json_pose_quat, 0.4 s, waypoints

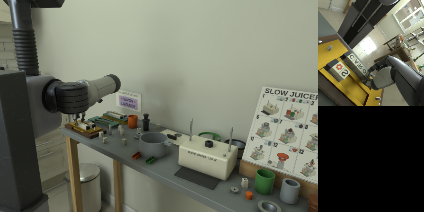R 425 108 886, 1 1 -100, -94 34 -1, 9, tips 13 24 104, 13 53 105, 6 37 53, -8 36 47. Base. Camera -548 -673 1331, 91 30 -28, 32 -95 2
{"arm": {"position": [0.425, 0.108, 0.886], "rotation": [0.005, -0.575, 0.818, 0.000], "gripper": 0.009, "thumb": [0.013, 0.024, 0.104], "index": [0.013, 0.053, 0.105], "middle": [0.006, 0.037, 0.053], "ring": [-0.008, 0.036, 0.047]}, "base": [0.000, 0.000, 0.000]}

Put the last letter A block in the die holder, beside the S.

{"arm": {"gripper": 0.012, "thumb": [0.013, 0.022, 0.104], "index": [0.012, 0.057, 0.105], "middle": [0.006, 0.037, 0.057], "ring": [-0.008, 0.035, 0.051]}}
